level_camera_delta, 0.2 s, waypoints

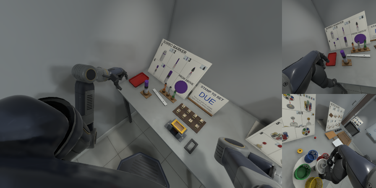R 600 486 -177, 0 100 0, 89 0 -46, 13, tips 17 27 106, 17 66 108, 7 44 67, -10 42 60, -22 40 54. L -102 448 411, 26 96 8, -38 18 -91, 42, tips 15 -8 124, 15 -85 126, 7 -44 74, -10 -40 66, -21 -39 59. Base. Camera 681, 0 81 59, 100 0 0

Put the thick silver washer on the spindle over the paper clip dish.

R500504500500500500498t500502499i500496499m500500500r500500500l501500499 L500500500500500500499t500500500i500501500m500500499r500500499l500500500 B500500500
